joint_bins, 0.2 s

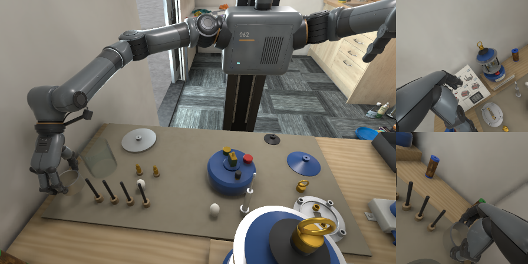R joints 50 77 -51 62 95 -49 -10, 658 -580 104, 1 0 -100, 100 3 1, 56, tips 17 10 124, 27 82 125, 6 82 125, -14 43 56. L joints 100 61 -57 79 -100 91 -141, 610 119 420, 0 0 -100, -100 0 0, 96, tips 17 13 122, 29 -106 123, 6 -107 125, -18 -107 121. Torso joints 647. Base. Camera 952 -176 562, -75 -7 -66, -8 100 -2

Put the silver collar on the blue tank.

141 140 125 137 131 115 135 109 128 128 128 128 128 128 128 128 128 128 128 128 128 128 128 128 128 128 128 255 128 128 128 128 128 128 128 128 128 128 128 128 128 128 128 128
